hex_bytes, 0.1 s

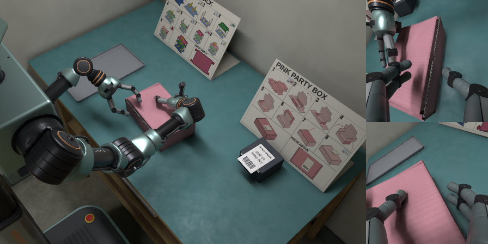R -61 1153 1030, -42 54 73, 90 33 27, 72, tips 0 -46 145, 12 43 147, -12 43 146. L -197 1116 957, 72 64 -26, -64 46 -62, 53, tips 0 35 146, 12 -34 147, -12 -36 147. Base. Camera 1231, 0 79 62, 100 0 0

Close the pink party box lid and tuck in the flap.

8008008008008008006FE80080E7F98008008008008008007CA8178397E17ED7E0935800800800800800800800800800800800800
